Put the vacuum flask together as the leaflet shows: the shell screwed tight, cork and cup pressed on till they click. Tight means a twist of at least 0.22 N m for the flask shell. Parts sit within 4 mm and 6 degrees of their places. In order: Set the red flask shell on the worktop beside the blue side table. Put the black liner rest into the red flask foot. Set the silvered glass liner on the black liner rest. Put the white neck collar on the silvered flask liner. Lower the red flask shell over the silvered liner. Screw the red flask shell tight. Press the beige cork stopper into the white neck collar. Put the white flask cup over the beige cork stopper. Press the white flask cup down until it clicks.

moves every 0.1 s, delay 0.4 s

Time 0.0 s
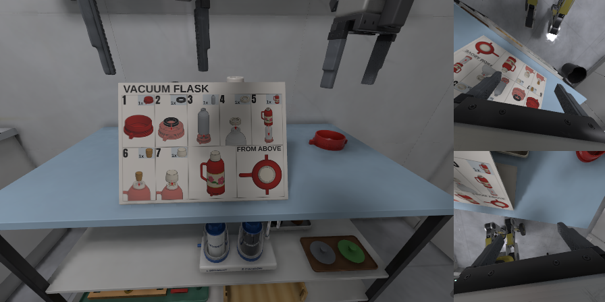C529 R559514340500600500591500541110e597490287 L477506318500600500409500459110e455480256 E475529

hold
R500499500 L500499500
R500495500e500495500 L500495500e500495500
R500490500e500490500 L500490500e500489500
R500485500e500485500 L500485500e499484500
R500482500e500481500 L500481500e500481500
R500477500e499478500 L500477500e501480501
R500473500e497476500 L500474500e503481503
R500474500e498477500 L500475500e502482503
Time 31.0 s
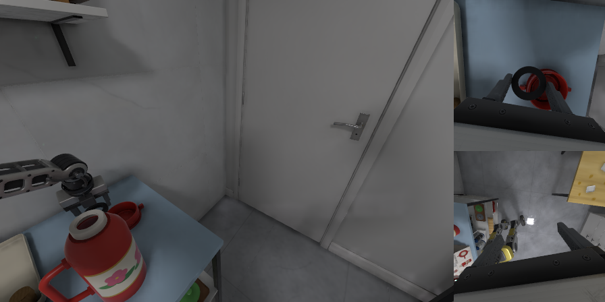C531 R616513275500600500596500472110e611489210 L390622354482597519572500569069e379542278 E516531

hold
hold
hold
hold
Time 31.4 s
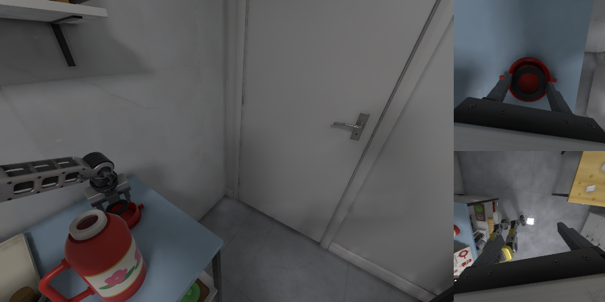C531 R616513275500600500596500472110e611489210 L402625360482597519572500569069e384545287 E516531

hold
L499500499
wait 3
L502507500
L503514501500500501500
L502520501
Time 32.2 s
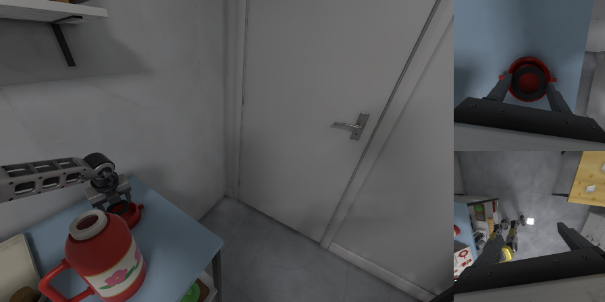C531 R616513275500600500596500472110e611489210 L401625359482597519572500569069e384546287 E516531

L501522500
L500520499
L500516500
L500513501
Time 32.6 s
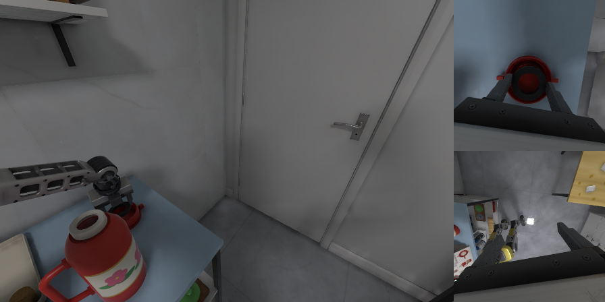C531 R616513275500600500596500472110e611490210 L402629360481596519572500569069e385547288 E516531

L500511500
hold
L500504499
hold
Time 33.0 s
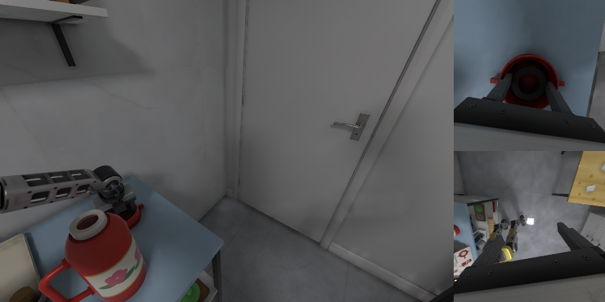C531 R616513275500600500596500472110e611489210 L402637360481596519572500569069e387550290 E516531

hold
L500502500
L500500500
hold
L500500500500500500506
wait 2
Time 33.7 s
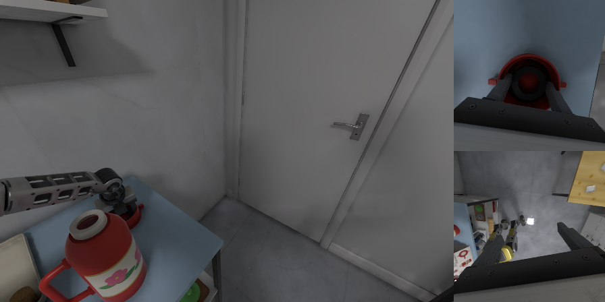C531 R616513275500600500596500472110e611490210 L402638360481596519572500569069e388551291 E516531

hold
hold
hold
hold
